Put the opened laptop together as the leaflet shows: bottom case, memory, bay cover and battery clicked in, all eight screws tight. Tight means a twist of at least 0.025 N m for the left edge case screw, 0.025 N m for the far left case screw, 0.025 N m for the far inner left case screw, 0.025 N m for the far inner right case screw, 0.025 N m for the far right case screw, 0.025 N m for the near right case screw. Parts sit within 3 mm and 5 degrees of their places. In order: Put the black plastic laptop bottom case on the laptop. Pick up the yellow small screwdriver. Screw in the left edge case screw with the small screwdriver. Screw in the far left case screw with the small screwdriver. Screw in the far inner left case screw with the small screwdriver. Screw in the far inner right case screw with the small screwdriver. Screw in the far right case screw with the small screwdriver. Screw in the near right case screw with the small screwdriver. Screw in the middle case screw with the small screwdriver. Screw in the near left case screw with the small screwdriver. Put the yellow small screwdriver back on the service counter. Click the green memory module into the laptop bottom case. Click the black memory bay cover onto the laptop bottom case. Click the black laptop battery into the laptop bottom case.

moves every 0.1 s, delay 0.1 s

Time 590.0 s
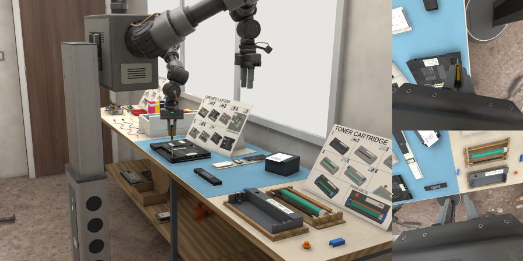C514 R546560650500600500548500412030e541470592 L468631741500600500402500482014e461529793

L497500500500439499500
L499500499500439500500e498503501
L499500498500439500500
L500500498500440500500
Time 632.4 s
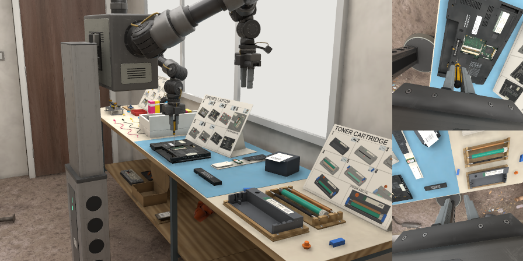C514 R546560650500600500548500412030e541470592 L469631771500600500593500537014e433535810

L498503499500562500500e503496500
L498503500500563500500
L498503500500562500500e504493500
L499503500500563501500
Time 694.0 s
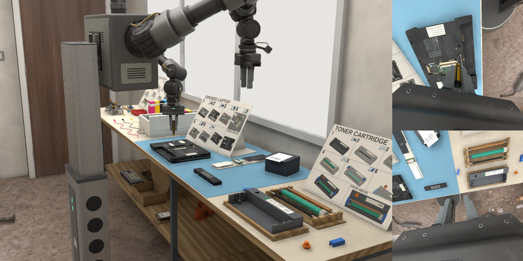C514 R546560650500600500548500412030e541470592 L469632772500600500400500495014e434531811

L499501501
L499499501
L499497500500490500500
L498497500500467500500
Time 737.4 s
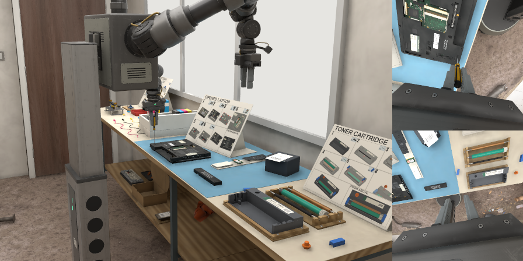C514 R546560650500600500548500412030e541470592 L441632797500600500411500455014e398525820

L499502500500501500500
hold
L499501500
L499499500
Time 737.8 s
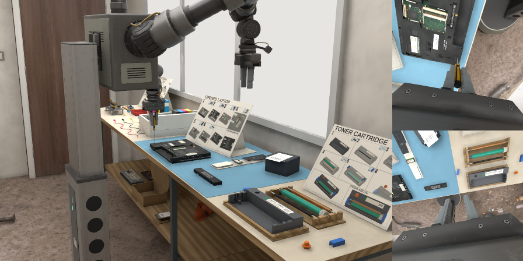C514 R546560650500600500548500412030e541470592 L441632797500600500410500457014e398525820

L499497499500488500500
L499497499500465500500
L499499499500447500500
L498500499500440500500
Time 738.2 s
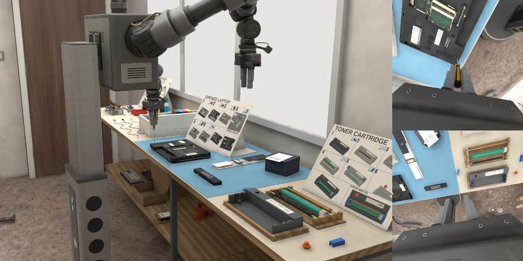C514 R546560650500600500548500412030e541470592 L441631797500600500427500432014e397525820

L499500498500438500500e500500500
L501500498500439500500
L501500499500440500500
L500500499500440500500
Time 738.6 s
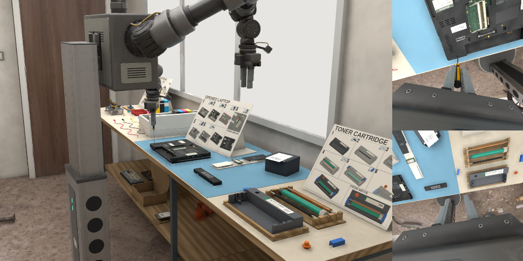C514 R546560650500600500548500412030e541469593 L441631797500600500504500400014e396526820

L500499499500439500500
L501500499500438500500
L501500499500438500500e501502500
L501500499500438500500
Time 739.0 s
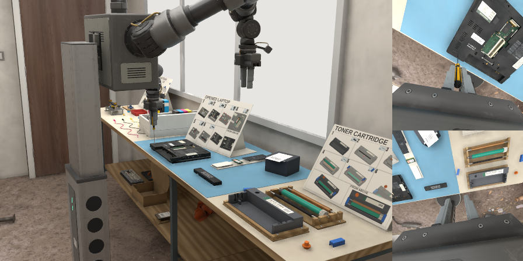C514 R546560650500600500548500412030e541470593 L441631796500600500578500438014e395528819

L502500499500440500500
L502500499500439501500
L501500500500439500500e502500500
L501500500500439500500
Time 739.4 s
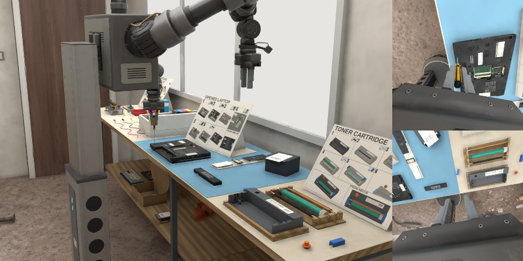C514 R546560650500600500548500412030e541470592 L442631796500600500598500519014e396529819

L501500501500439500500
L501500501500439500500
L501500501500439500500
L501500501500439500500
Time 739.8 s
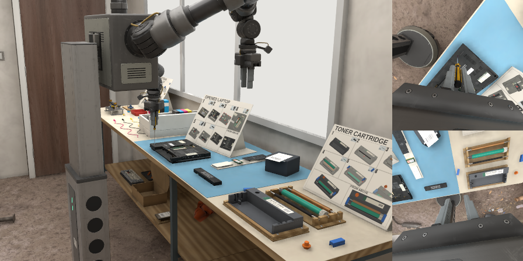C514 R546560650500600500548500412030e541470592 L442631797500600500551500586014e395530819

L500500501500438500500e498501500
L500500502500438500500
L500502501500451500500
L499504500500475500500
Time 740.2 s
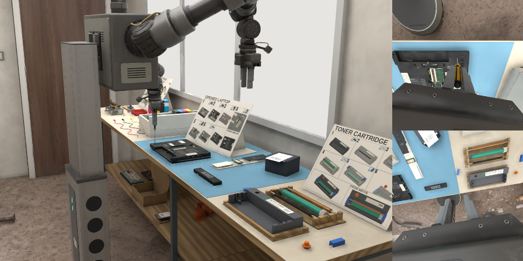C514 R546560650500600500548500412030e541469593 L442631797499600500469500595014e395531819

L499503500500505499500
L499502499500535499500e501498500
L500502499500554500500
L501502498500562501500
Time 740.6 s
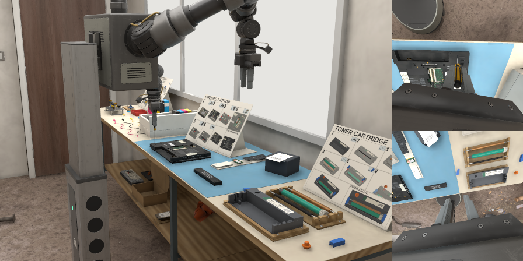C514 R546560650500600500548500412030e541470593 L442632797500600500486500599014e394531819

L500502498500562501500
L499502498500562500500e502496501
L499502499499562500500
L499502499499563500500
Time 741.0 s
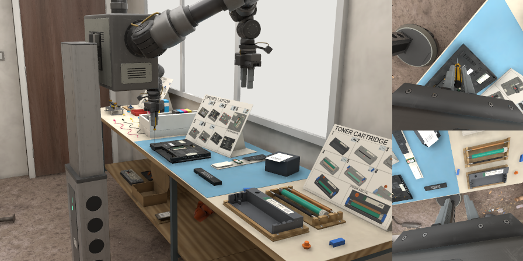C514 R546560650500600500548500412030e541470592 L442632796500600501565499576014e396530819

L498502499499563500500
L498502499499562500500
L498502500499561500500e503496500
L498502499500562500500
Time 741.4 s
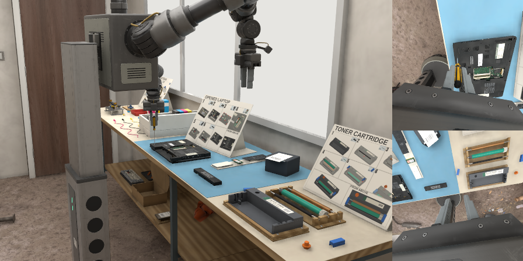C514 R546560650500600500548500412030e541470592 L441632796500600500600500500014e395529819

L498502499500563500500
L499502499500563501500
L499502501499562501500
L499502501499562501500e503495501
